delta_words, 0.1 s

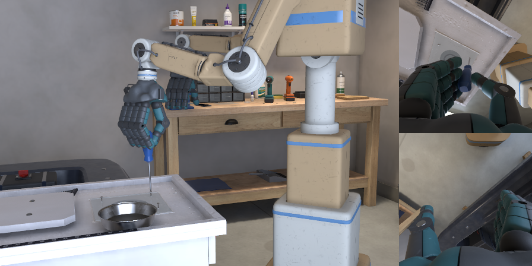R -63 179 2004, 0 100 0, -47 0 -89, 156, tips 0 -96 181, 43 93 184, 14 93 184, -14 93 184, -43 93 184. L -165 230 1328, -3 100 -8, 72 8 69, 19, tips 0 26 178, 43 -19 184, 14 -19 184, -14 -19 184, -43 -19 184. Camera 415, 0 16 99, 100 2 0

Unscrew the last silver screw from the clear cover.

R right 0 L left 1 down 1 away 3 tipaway 1 cw 27 close 15t500479493i500510496m500510497r500510497l500510497
